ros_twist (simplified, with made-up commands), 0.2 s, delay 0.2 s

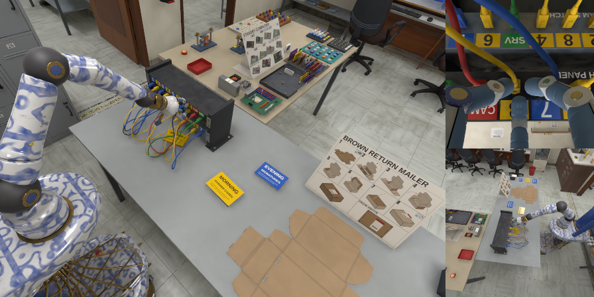R 714 78 188, 73 0 -69, 35 86 37, 13, tips 0 -16 146, 13 7 146, -12 6 146. Base. Camera 166 -582 944, 52 38 -77, 67 -74 8

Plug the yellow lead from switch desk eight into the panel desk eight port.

twist: {linear: {x: -0.120, y: -0.006, z: 0.086}, angular: {x: 0.01, y: 0.04, z: -0.08}}
gripper: {position: 0.059}
thumb: {thumb_x: 0.000, thumb_y: -0.022, thumb_z: 0.000}
index: {index_x: 0.037, index_y: 0.019, index_z: 0.005}
middle: {middle_x: -0.033, middle_y: 0.023, middle_z: 0.005}
cmd_vel: {linear: {x: -0.002, y: 0.000}, angular: {z: 0.00}}
